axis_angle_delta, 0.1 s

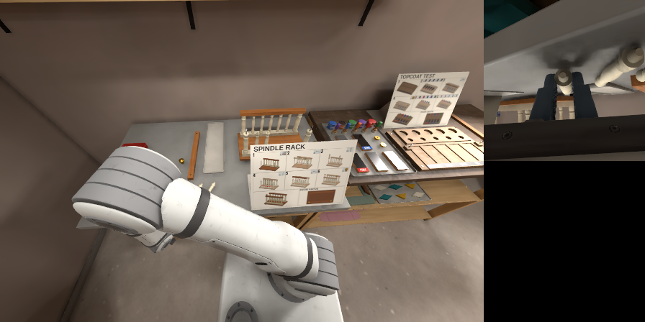R 270 368 24, 75 -28 -60, 35 94 0, 16. Base. Camera -1 157 706, 62 5 -79, 8 -100 0

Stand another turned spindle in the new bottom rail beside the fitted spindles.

position: 0.5 -0.3 4.2; rotation: 0.80 -0.10 -0.60 0.1; gripper: 0.0
base: 0.0 0.0 0.0
